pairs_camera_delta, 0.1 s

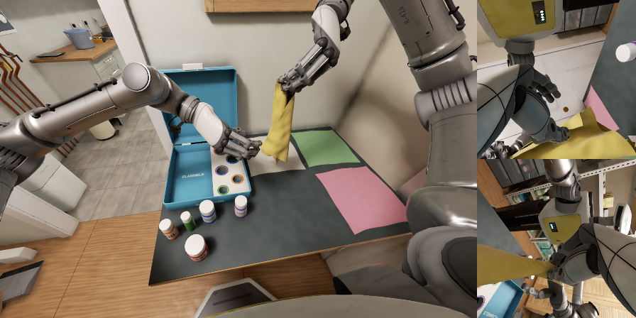R 118 -168 367, -64 58 50, 11 72 -68, 0, tips 17 44 135, 26 54 135, 7 55 137, -11 51 131. L 23 -44 425, 83 11 55, -34 -68 65, 56, tips 13 -15 134, 24 -87 135, 7 -87 136, -12 -87 131. Base. Head -12 46. Camera 540, 0 -69 -72

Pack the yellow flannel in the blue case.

R: position x=+0 y=+0 z=+0 thumb thumb_x=+2 thumb_y=+25 thumb_z=-10 index index_x=-4 index_y=-11 index_z=-5 middle middle_x=-1 middle_y=-10 middle_z=-5 ring ring_x=+0 ring_y=+1 ring_z=+1 | L: position x=+7 y=+0 z=+5 grip=-5 thumb thumb_x=+0 thumb_y=-1 thumb_z=+0 index index_x=+0 index_y=+2 index_z=+0 middle middle_x=+0 middle_y=+2 middle_z=+0 ring ring_x=+0 ring_y=+1 ring_z=+0 | base forward=+0 left=+0 turn_left=+0.0
